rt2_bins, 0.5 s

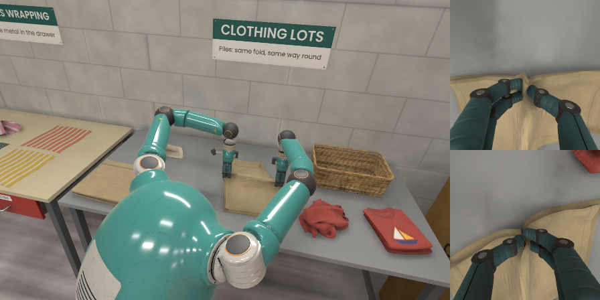R 619 29 73, 0 -1 -100, -80 -60 1, 0, tips 0 -9 145, 12 5 146, -12 10 146. L 479 225 74, 0 0 -100, 80 60 0, 2, tips 0 10 144, 12 -10 144, -12 -8 146. Base. Camera -234 -496 828, 59 62 -52, 74 -67 4

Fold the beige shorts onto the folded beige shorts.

0 128 128 182 138 113 128 255 128 128 128 128 128 128 128 128 128 128 128 183 139 113 129 254 128 128 128 128 128 128 128 128 128 128 128 128
